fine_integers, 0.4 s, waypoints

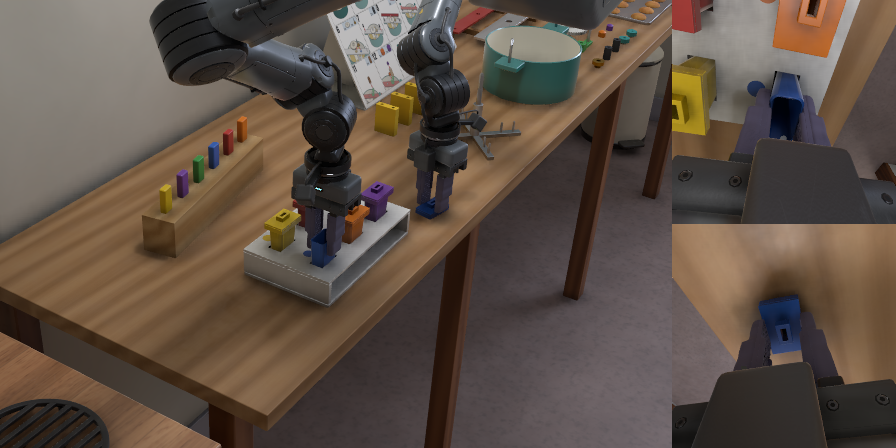R 208 -152 23, 0 0 -100, 97 -25 0, 30. L 261 150 83, 0 0 -100, -100 5 0, 25. Base. Camera -379 1350 969, 39 -75 -53, -88 -48 4
20814,-15242,2306,-24812,-19206,34,2956,26142,14965,8256,-21657,22722,-30,2494,0,0,0

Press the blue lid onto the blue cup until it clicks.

20814,-15243,2306,-24809,-19205,38,0,26142,14988,8256,-21688,22769,-27,4394,-3,-7,0
